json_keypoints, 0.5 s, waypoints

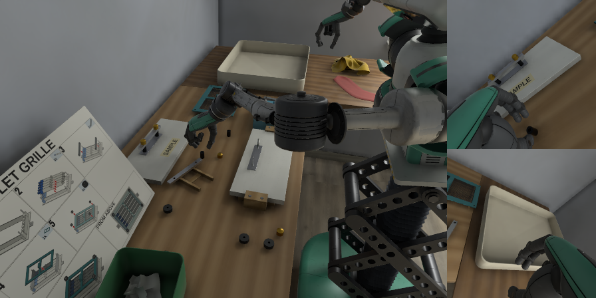R 266 -541 223, 0 0 -100, 88 -47 0, 34, tips 15 22 124, 24 72 125, 7 71 125, -10 40 66, -22 39 60. L 615 43 51, 0 0 -100, -100 3 0, 26, tips 15 -26 124, 24 -67 125, 7 -68 125, -10 -40 66, -21 -39 60. Camera 334 862 638, 21 -79 -57, -97 -25 0
{"right": {"points": [266.2, -541.1, 343.0, 242.3, -528.7, 222.9, 290.3, -554.3, 223.1], "thumb": [14.9, 22.2, 124.3], "index": [23.8, 71.7, 125.4], "middle": [6.8, 71.4, 125.0], "ring": [-9.7, 40.0, 66.3], "little": [-21.6, 39.1, 59.9]}, "left": {"points": [615.7, 43.1, 171.1, 592.1, 43.6, 51.2, 638.5, 42.0, 51.1], "thumb": [15.1, -26.4, 124.4], "index": [23.6, -67.4, 125.5], "middle": [6.6, -68.0, 125.1], "ring": [-9.8, -40.1, 66.1], "little": [-21.5, -39.4, 59.8]}}

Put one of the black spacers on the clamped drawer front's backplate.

{"right": {"points": [266.2, -540.9, 343.0, 242.4, -528.5, 223.0, 290.4, -554.1, 223.1], "thumb": [15.1, 22.7, 124.5], "index": [23.9, 71.9, 125.4], "middle": [7.0, 71.3, 125.2], "ring": [-9.7, 40.1, 66.4], "little": [-21.5, 39.1, 60.0]}, "left": {"points": [615.3, 44.7, 140.8, 594.8, 45.0, 20.9, 635.3, 43.7, 20.8], "thumb": [15.1, -30.9, 123.9], "index": [23.6, -64.8, 125.2], "middle": [6.6, -65.5, 124.8], "ring": [-10.0, -40.0, 65.7], "little": [-20.5, -39.4, 59.8]}}
